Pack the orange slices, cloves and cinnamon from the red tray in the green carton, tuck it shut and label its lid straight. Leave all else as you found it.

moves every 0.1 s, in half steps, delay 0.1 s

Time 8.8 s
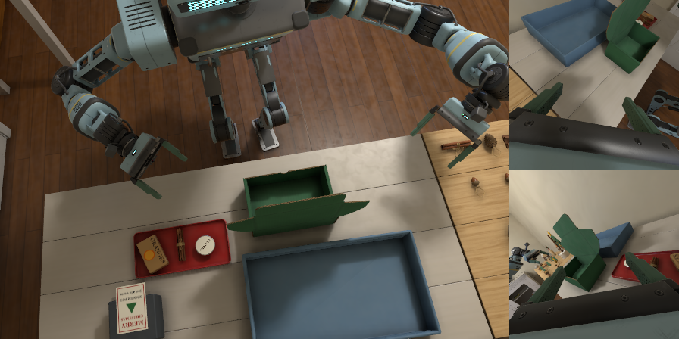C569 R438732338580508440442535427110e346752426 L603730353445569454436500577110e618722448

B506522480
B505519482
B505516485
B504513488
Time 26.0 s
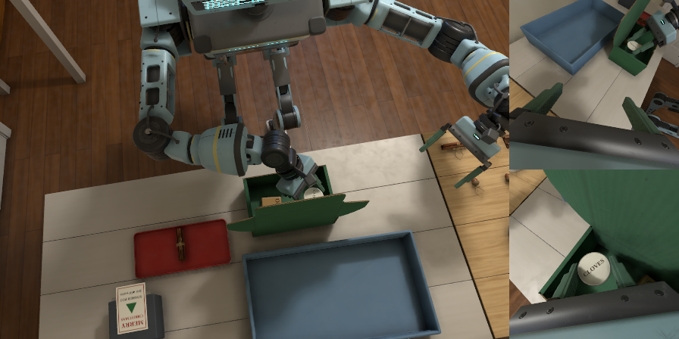C569 R532758330549581467443500418054e430720361 L606730341441569459443500582110e630722434

R500550498506500509500
R500534498503500507500
R500526498501500504500
R500522498502500502510
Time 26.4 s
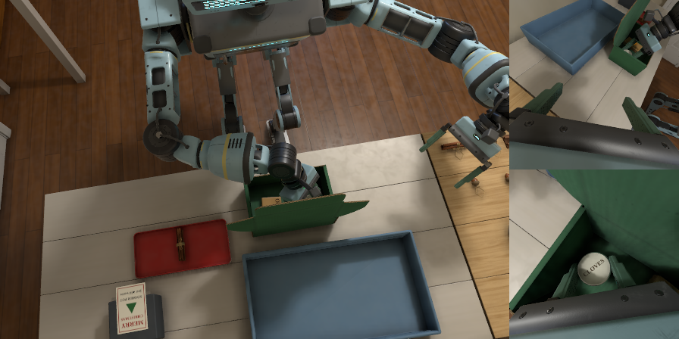C569 R533770329542586471443500418054e434723361 L606730341441569459443500582110e630722434

hold
R500504500
hold
hold
hold
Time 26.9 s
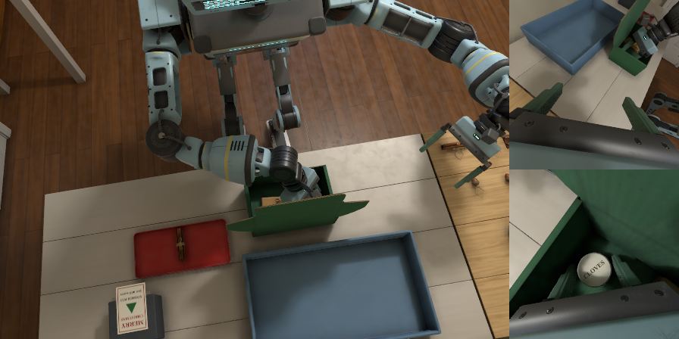C569 R533773329541587472443500418064e435725362 L606730341441569459443500582110e630722434

R500482500498500498500
R498460502496500491500e480482496
R493428507489502484500e462472495
R484408509484504479500
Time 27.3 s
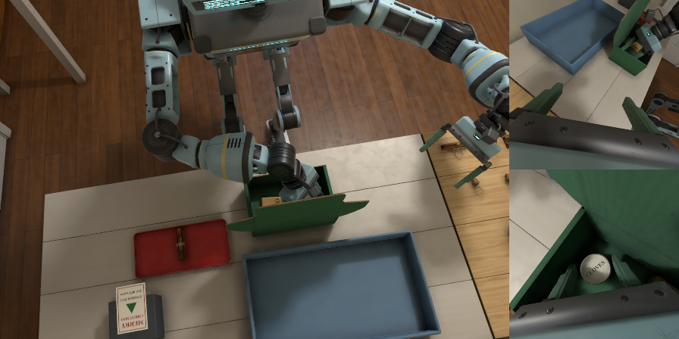C569 R532767329545584469443501418064e433723361 L606730341441569459443500582110e630722434

R460408507484510479500
R433424500487516481500
R408456491492520488500
R391486484499524496500e407496518
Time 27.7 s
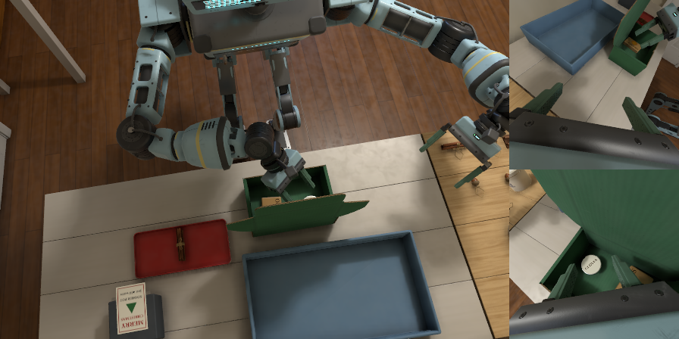C569 R522749330553573456436500423064e419718361 L606730341440569459443500582110e630722434

R386500481500524500500e411496522
R386500481500524502500e414496527
R387504482502524500500e419496532
R387504482502524500500
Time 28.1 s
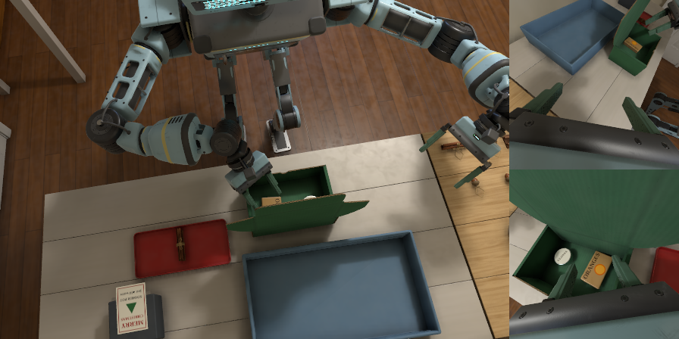C569 R497748326544572447423500436064e399718366 L606730341441569459443500582110e630722434

R386504481502526502500
R384504479500526502500
R387508473500524500500
R390514468502524500500e437494547
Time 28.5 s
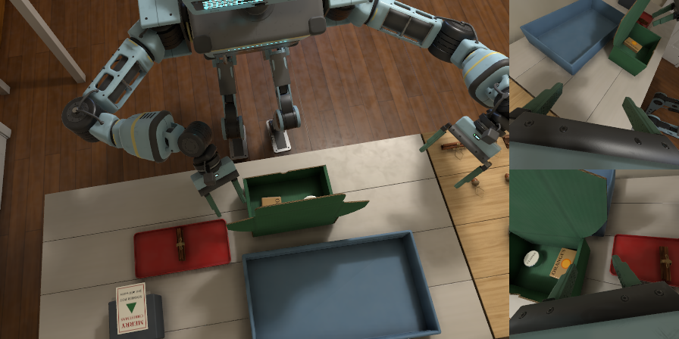C569 R472749322533573440412500452064e382718375 L606730341441569459443500582110e630722434

R395518461502522500500
R399522453500522500497
R402526448500522500500
R410528449500520502500
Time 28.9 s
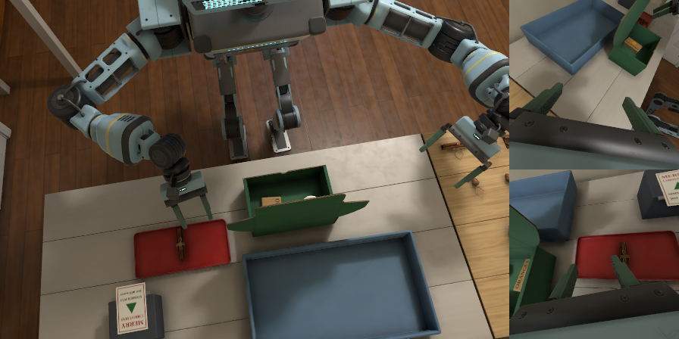C569 R449754313523573436406501467061e370718384 L606730341441569459443500582110e630722434

R436522462500514502500
R460514474500510500500
R480506486
R491502494
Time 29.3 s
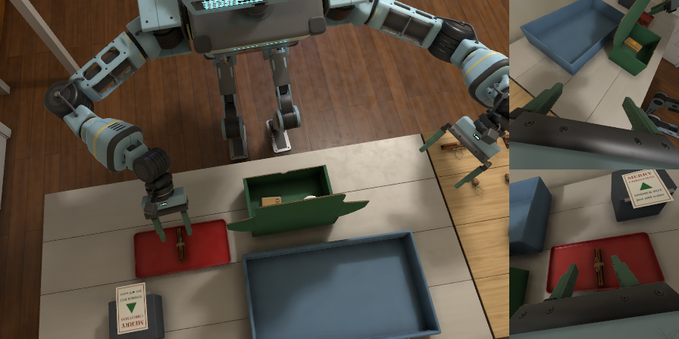C569 R437758305516573434403500477061e367719388 L606730341441569459443500582110e630722434

hold
R500500500
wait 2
R503512496500502500495e505498495
R504524491500506500486e510502490
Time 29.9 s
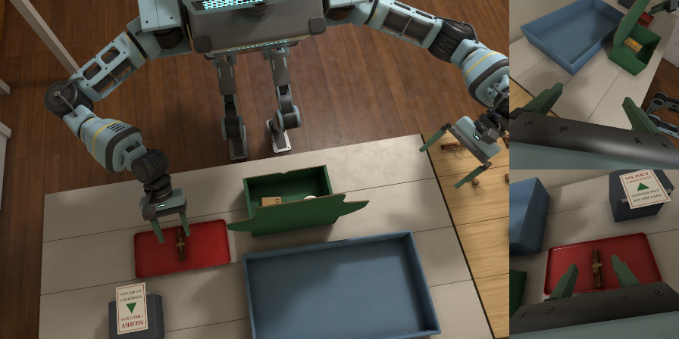C569 R436758305516573434403500477061e367719389 L606730341441569459443500582110e630722434

R505536483500508500500
R506546481500508500500
R504544487500506500500
R501536492
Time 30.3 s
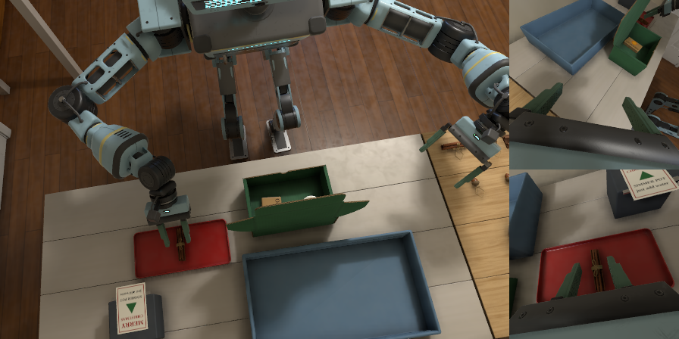C569 R437764302513573433402500481047e369722386 L606730341441569459443500582110e630722434

R501528496
R500520498
R500512500
hold
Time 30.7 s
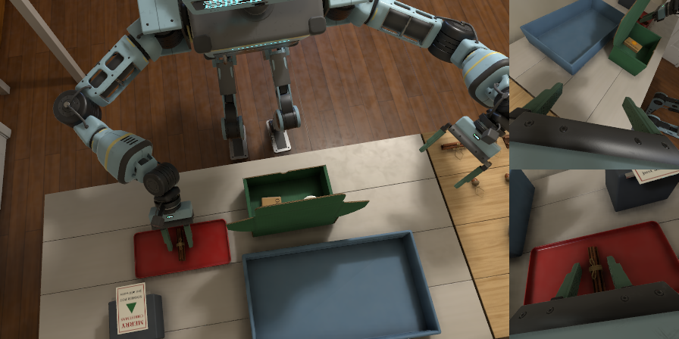C569 R438771300512573433401500483047e371725385 L606730341441569459443500582110e630722434

hold
R500500500500500500479
hold
hold
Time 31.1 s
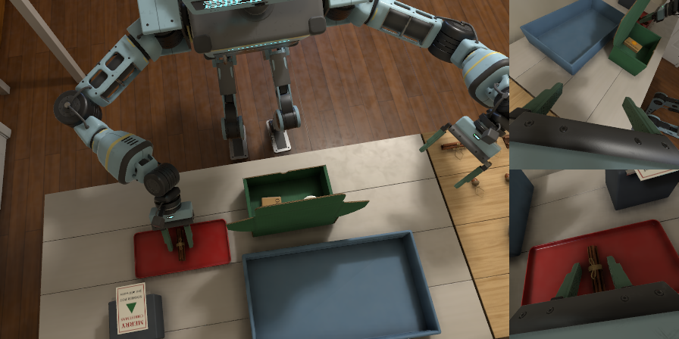C569 R437772301512573433401500483042e371725385 L606730341441569459443500582110e630722434

hold
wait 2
R500500500500500500497
hold
R500500500500500500497
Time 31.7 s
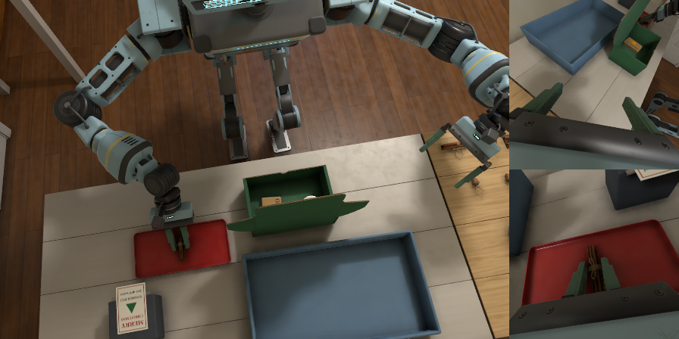C569 R437772300512573433401500483024e371725385 L606730341441569459443500582110e630722434

hold
R500500500500500500497
hold
R500490500
R500476500
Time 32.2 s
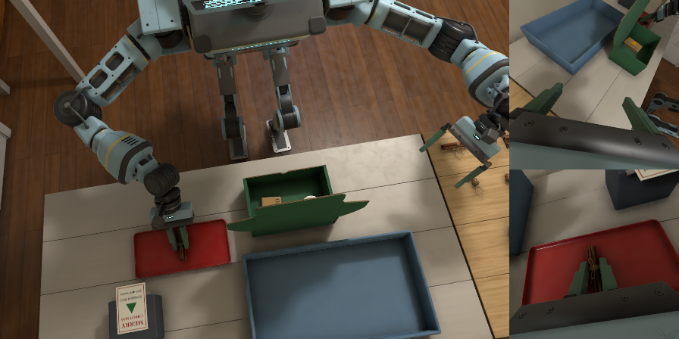C569 R437772301512573433401500483021e371725385 L606730341441569459443500582110e630722434

R505454505
R518434513e501470492
R537430529502498500500
R560442548502496500500
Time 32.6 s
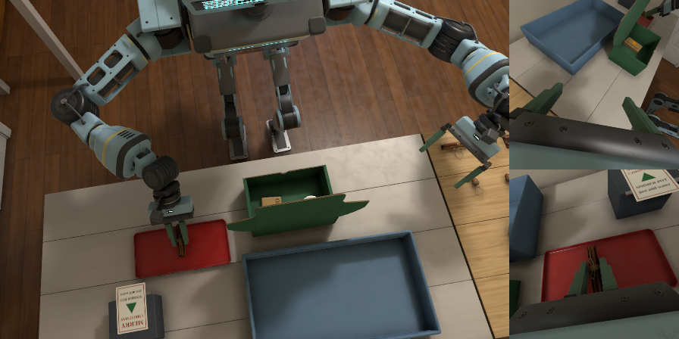C569 R439763302512573433401500483021e371721385 L606730341441569459443500582110e630722434

R575456556500496500500
R583462558500496500500
R586466552500496500500
R591472547502496500500e555488457
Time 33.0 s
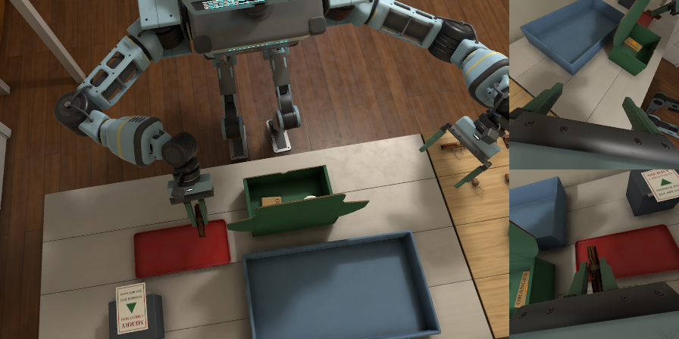C569 R456751314514573433402500480021e376718380 L606730341441569459443500582110e630722434

R596480540502496500500e572490452
R603486529502496500500e580492451
R604494519500496500500e592496454
R605498513500496500500e593498460
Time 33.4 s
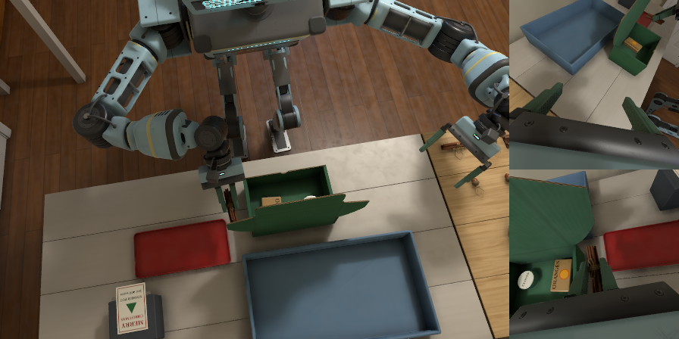C569 R475747322516574435403500477021e391717370 L606730341441569459443500582110e630722434

R606502509500496500500
R608500507500496500500
R606502507500496500500
R602500508500496500500
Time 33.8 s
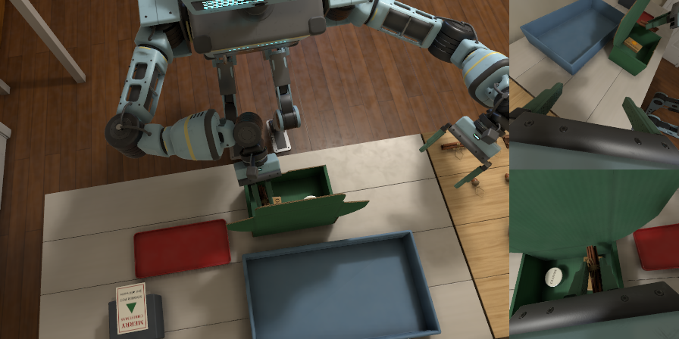C569 R501747324517574435403500474021e412717362 L606730341441569459443500582110e630722434

R584500507e576494494
R556500504500498498500e553490497
R530500501e529494499
R514502501500498500500e512502500
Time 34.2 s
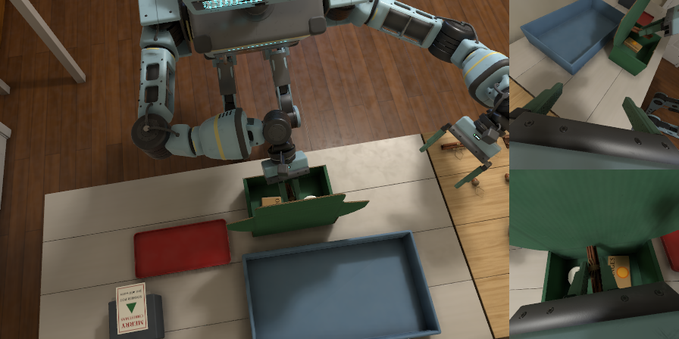C569 R516747325518574436404500473021e429716360 L606730341441569459443500582110e630722434

R506500501
hold
hold
R498514498504500501500
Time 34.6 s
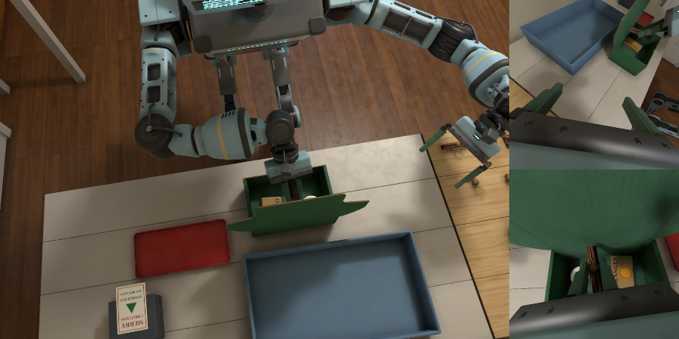C569 R518747325519574436404500472021e431716360 L606730341441569459443500582110e630722434

R498532498510500502500
R499556496515498505500
R499572496519498506500
R499576496521498506500
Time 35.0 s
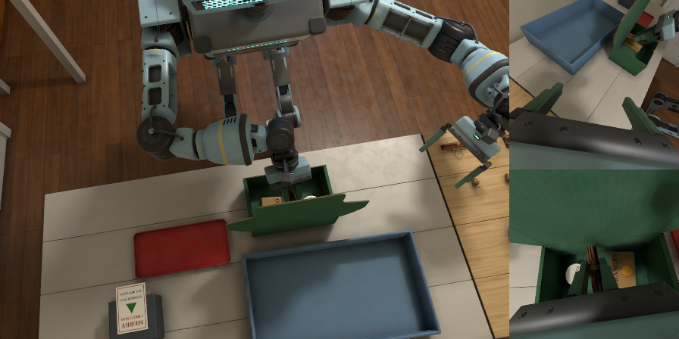C569 R517756325517580442404500471021e431719361 L606730341441569459443500582110e630722434

R501566496517498505500
R500552498511498504500
R500536498508500503500
R498526498504500501500
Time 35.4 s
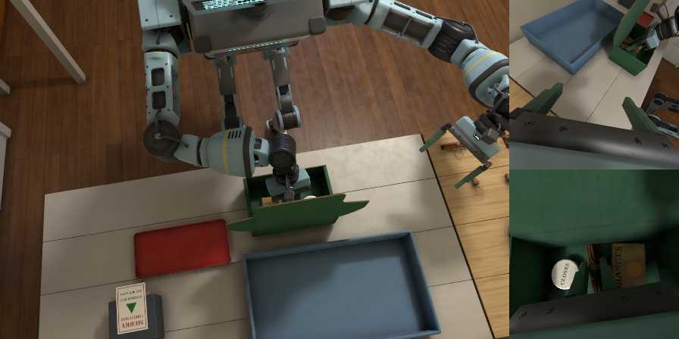C569 R518768324515586452405500470021e433725362 L606730341441569459443500582110e630722434

R500522498502500500507
R500514500502500500500
R500504500
hold
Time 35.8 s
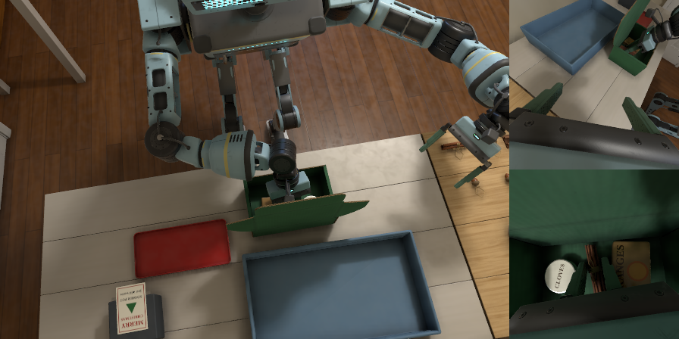C569 R518773324515588454405500470028e433727362 L606730341441569459443500582110e630722434

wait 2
R500484500496500499500 L496500499
R500464502492500497500 L492500499500502500496
R495432507485496495500 L486500498500504500500
R486410512481490492500e463458493 L478502496500504500491
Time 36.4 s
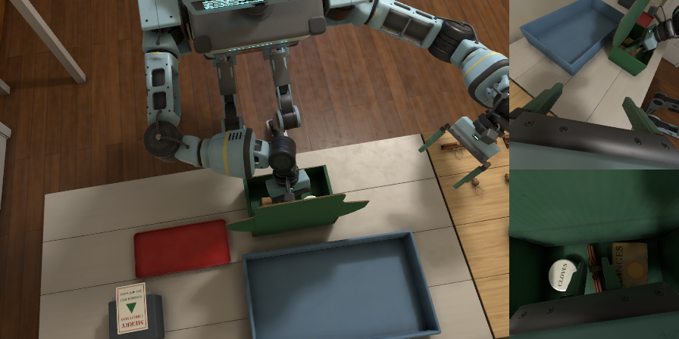C569 R518769324516586452405500470028e433726362 L605730341440569460444500583109e630722434

R471400513479482492500e440454495 L468502496500506500500
R455408512481476492504e423460500 L462502495500506500493
R432432504489472494500 L456502494500508498500
R414452494494468497504 L453502491500510498493
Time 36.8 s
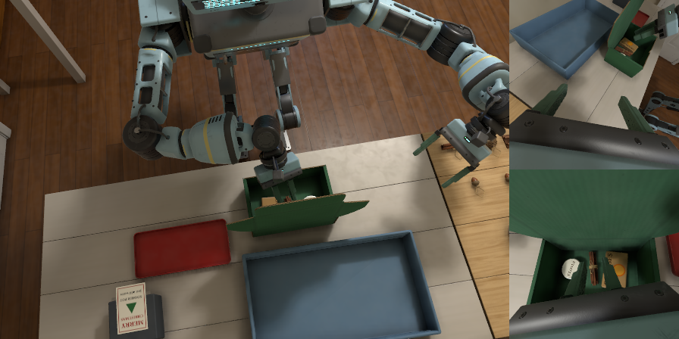C569 R511749327527577442409500459031e420717361 L599730340439569462447500585093e629723432

R403466486496466497500 L451502491500510500500
R401476486498466498503 L450504493500510500493
R399478486500466500500 L452504493500510500500
R401478486500466500503e398488557 L453504491500510498493
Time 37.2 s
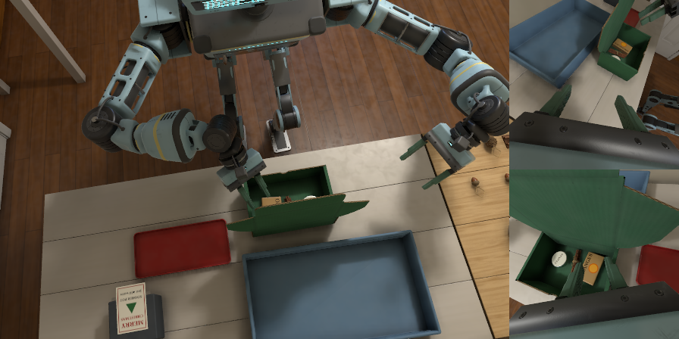C569 R492741325542574448422501438038e394716368 L589731338437570467454500589079e627724427

R405480485500466500500 L451504489502510498500
R418480481500466500500 L454502486502510500492
R439484479498464500500 L457502480500512500500
R460490474498462500500 L458504476500512500493
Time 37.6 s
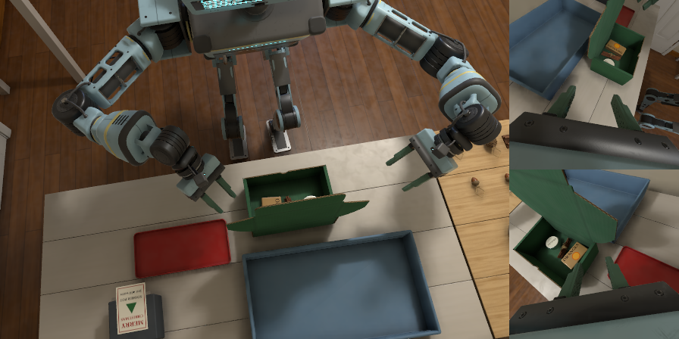C569 R473737322553574459437501422041e376714379 L580731337435571472460500591065e623725421

R476494473500462500500 L460504472500514498500
R489494474500462500503 L465502467500514498494
R495494473498462500500 L472500462500514500500
R501496472498462500500 L479502462500514500496
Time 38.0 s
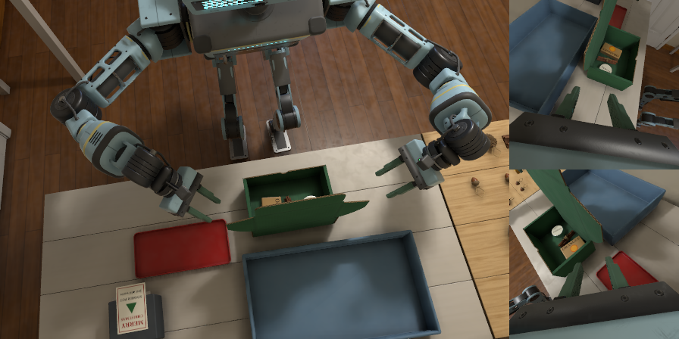C569 R465734316564573477464501407044e376715379 L570732330433571479470500595051e617725412

R505498470498462500500 L484502463500512498500
R510498469498462500500 L490502464500510498500
R510498469500462500500 L494500468500508500500
R512498470500464500500 L496500477500506500497
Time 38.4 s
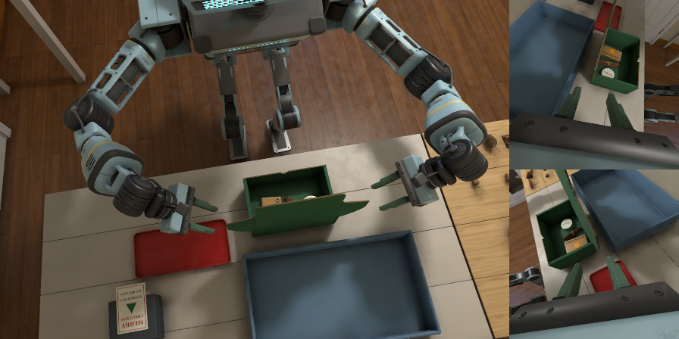C569 R466734309569573495492501400044e386716372 L566732322432572486479500598047e608721402

R509498475498472500500 L498500487
R505498483498480500500 L499500494498502500500
R503498492500488500500 L499500496
R503500496 L501500496
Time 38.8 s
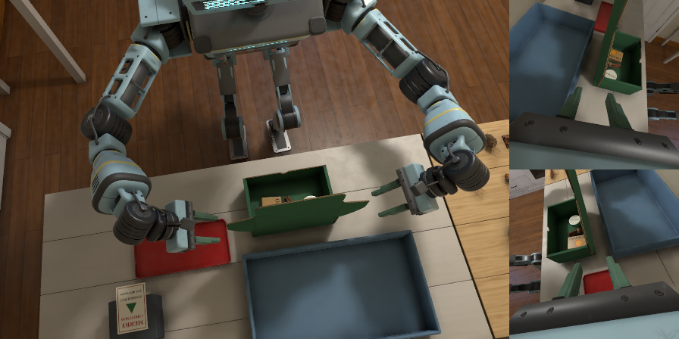C569 R468733304569572510514500401044e398714366 L566732319431572488483500598044e604719398

L500500498
hold
hold
hold
R509502504500500500497 L490502500501502492497
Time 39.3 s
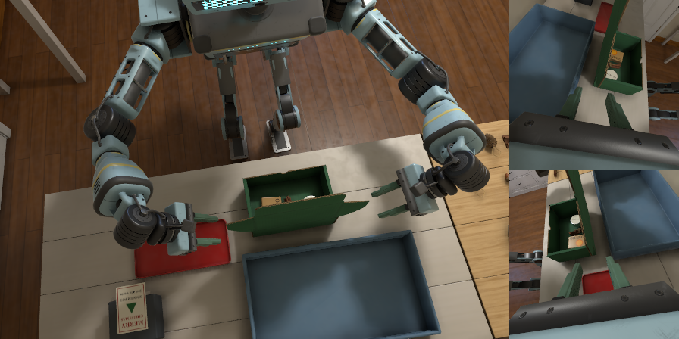C569 R468733304568572512516501401044e400713365 L566732318431572488483500598044e603719398

R521504506500500502494 L477502502502502486500
R533508510499500504500 L463504503504504478497
R540510513499500506494 L457510504505504474491
R539516511499500506500 L459516503504504478500
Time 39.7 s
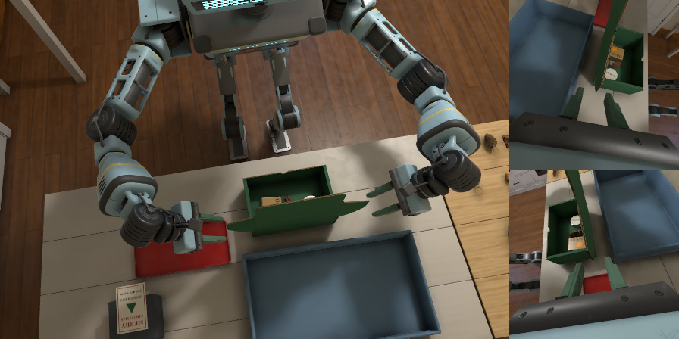C569 R472734305567573512516501401038e401714365 L561733318438578490484500599038e601717396

R531520508499502506495 L471524501503502484496
R524520504499500504500 L480526498
R516516503499500504500 L486522498501500496500
R508510501 L492512499
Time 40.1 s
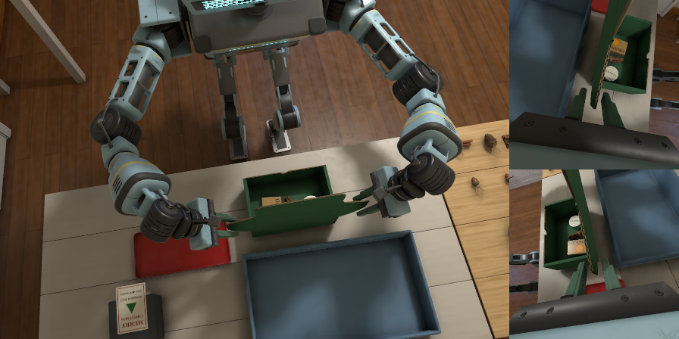C569 R479738307564576511516501401027e404715364 L554737319448585493486500599028e598717394

hold
R500500500 L500500500
R500500500500500500472 L500500500500500500472
hold
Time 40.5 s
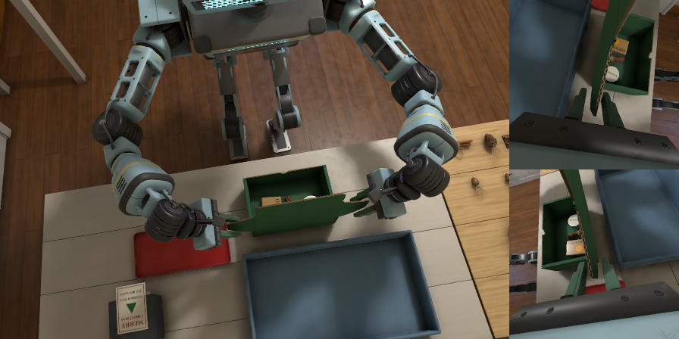C569 R480739307563577511516501401027e404715364 L553739319449586493486500599028e598717394

hold
hold
hold
hold
R499500504500512500500 L499500506500488500500
